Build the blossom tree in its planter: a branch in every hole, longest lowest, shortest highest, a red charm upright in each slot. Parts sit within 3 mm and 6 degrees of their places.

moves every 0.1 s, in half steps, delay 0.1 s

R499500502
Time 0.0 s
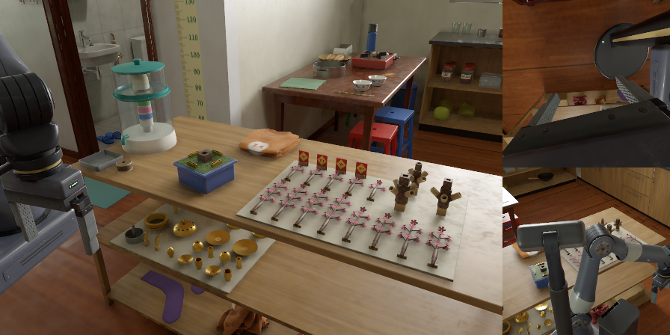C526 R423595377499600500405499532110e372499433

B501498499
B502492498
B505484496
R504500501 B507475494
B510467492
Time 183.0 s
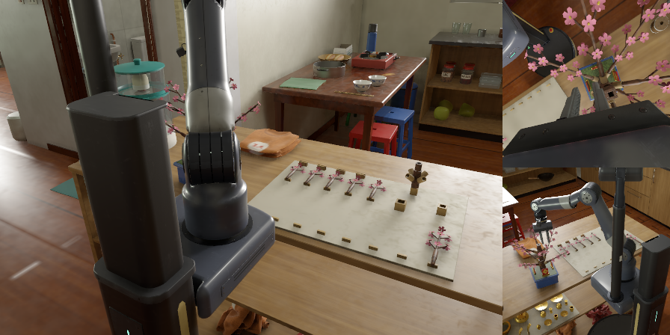C526 R463593555482597483433501574025e476508487

R603496435506536492500
R606510435504546491500
R606520435504552488500
R605526436505554486500
R605532436503558485500
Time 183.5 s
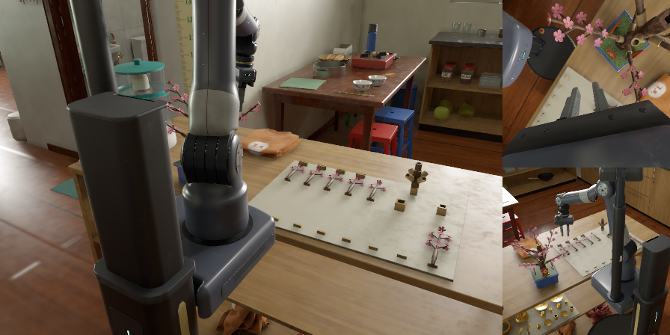C526 R491595537486599495468501595025e484499467

R606536437501560484500
R605540439500562483500
R604542438497564483500
R603542435497564483500
R604546434494566484500
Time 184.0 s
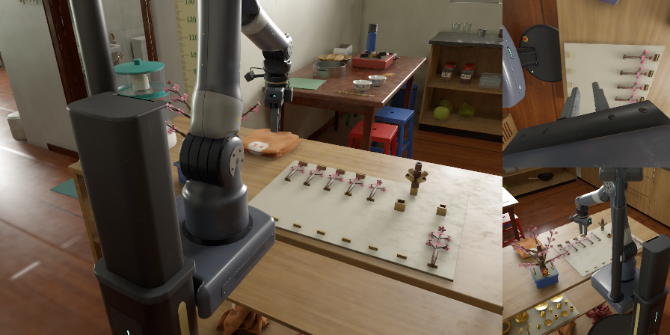C526 R520605520499600499526501596025e489498459

R604546434491566484500
R603548435489566485500
R603548432489566485500
R602548434487564486500
R600546433487562491500
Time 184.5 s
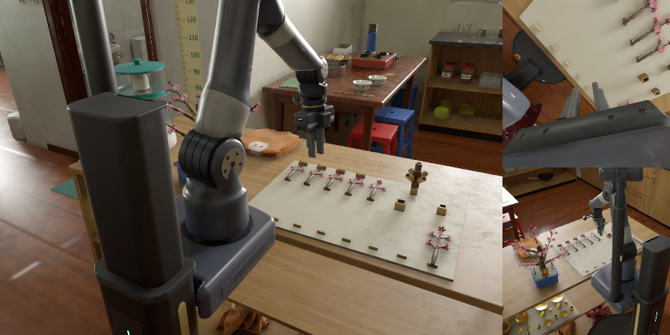C526 R548618501509599488578501563025e500500463

R600548433487560491500
R597546433486558493500
R597546433485556494500
R597546433485552497500
R596548435487550498500
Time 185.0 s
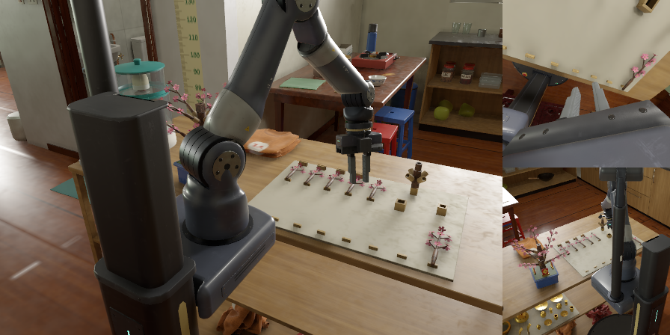C526 R572630484504596473599501517025e522511468

R597548433487550498500
R596546435488546499500
R596546435489542502500
R593544436489540502500
R587542441492534502500
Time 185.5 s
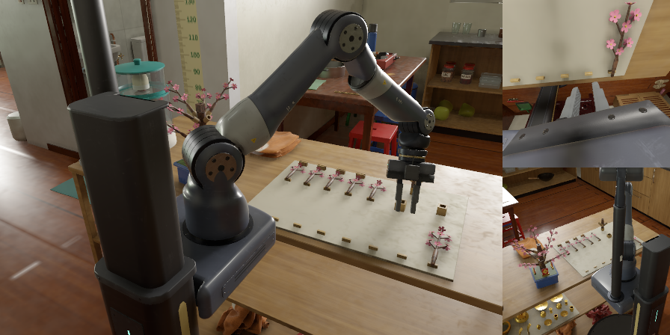C526 R601644465486592463595501468025e547530466

R580538448494528501500
R558528462494518501500
R538518473496510499500
R518506488498504499500
hold
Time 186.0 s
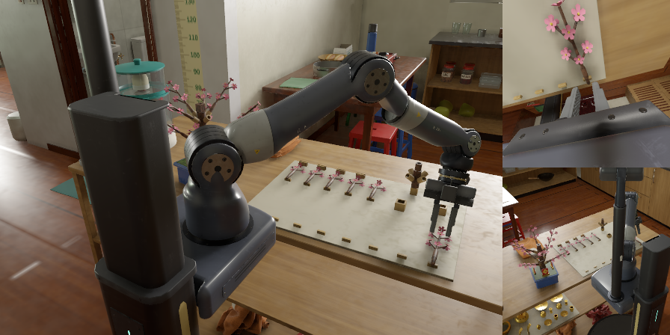C526 R617652453478590462587500450025e561551460

hold
R497500501
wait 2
R497498501
R496498502
hold
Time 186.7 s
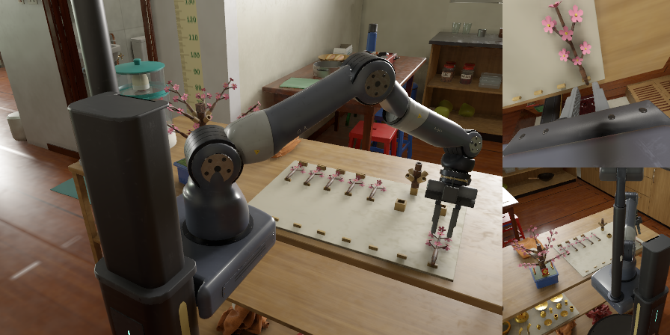C526 R617652453478590462587500450025e561552459

hold
hold
R495516494
R491534489
R490542486
R491542489
